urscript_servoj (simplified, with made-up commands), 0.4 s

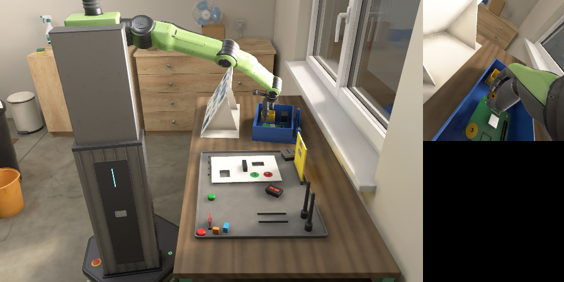R joints -51 72 41 42 86, 166 -719 86, 2 5 -100, 96 -26 1, 17, tips 15 31 124, 23 63 124, 6 63 125, -10 43 56. Torso joints 776. Base. Camera -1334 -242 825, 86 -12 -49, -15 -99 -2
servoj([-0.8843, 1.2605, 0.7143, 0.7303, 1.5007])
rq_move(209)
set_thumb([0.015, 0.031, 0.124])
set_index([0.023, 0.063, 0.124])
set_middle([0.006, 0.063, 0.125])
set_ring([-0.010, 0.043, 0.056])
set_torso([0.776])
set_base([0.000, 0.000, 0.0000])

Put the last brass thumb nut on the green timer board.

servoj([-0.8451, 1.2167, 0.7504, 0.6254, 1.4477])
rq_move(248)
set_thumb([0.014, 0.044, 0.120])
set_index([0.023, 0.064, 0.124])
set_middle([0.005, 0.050, 0.119])
set_ring([-0.010, 0.042, 0.056])
set_base([0.000, 0.000, 0.0001])
